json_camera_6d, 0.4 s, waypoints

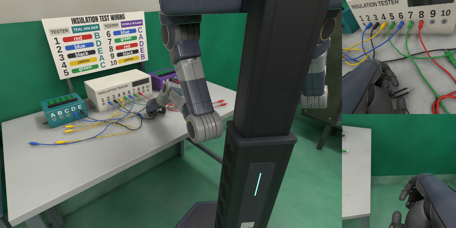R 565 -223 1111, -37 83 41, -14 -49 86, 12, tips 17 28 106, 17 66 108, 6 43 74, -10 40 66, -21 39 59. L -71 -4 1079, 15 59 79, 96 12 -27, 12, tips 17 -28 106, 18 -66 108, 6 -44 74, -10 -40 66, -21 -39 60. Base. Camera 532, -3 -87 -50
{"right": {"position": [0.565, -0.223, 1.111], "rotation": [-0.917, -0.261, -0.300, -0.143, -0.488, 0.861], "gripper": 0.012, "thumb": [0.017, 0.028, 0.106], "index": [0.017, 0.066, 0.108], "middle": [0.006, 0.043, 0.074], "ring": [-0.010, 0.040, 0.066], "little": [-0.021, 0.039, 0.059]}, "left": {"position": [-0.071, -0.004, 1.079], "rotation": [0.251, -0.797, 0.549, 0.956, 0.116, -0.269], "gripper": 0.012, "thumb": [0.017, -0.028, 0.106], "index": [0.018, -0.066, 0.108], "middle": [0.006, -0.044, 0.074], "ring": [-0.010, -0.040, 0.066], "little": [-0.021, -0.039, 0.060]}, "base": [0.000, 0.000, 0.000]}

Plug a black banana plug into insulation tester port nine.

{"right": {"position": [0.565, -0.223, 1.111], "rotation": [-0.917, -0.259, -0.303, -0.147, -0.487, 0.861], "gripper": 0.012, "thumb": [0.016, 0.027, 0.107], "index": [0.017, 0.066, 0.108], "middle": [0.006, 0.044, 0.073], "ring": [-0.010, 0.040, 0.065], "little": [-0.021, 0.039, 0.059]}, "left": {"position": [-0.070, 0.002, 1.081], "rotation": [0.236, -0.798, 0.555, 0.961, 0.106, -0.257], "gripper": 0.012, "thumb": [0.018, -0.028, 0.107], "index": [0.017, -0.066, 0.108], "middle": [0.006, -0.044, 0.075], "ring": [-0.010, -0.040, 0.066], "little": [-0.021, -0.039, 0.059]}, "base": [0.000, 0.000, 0.000]}
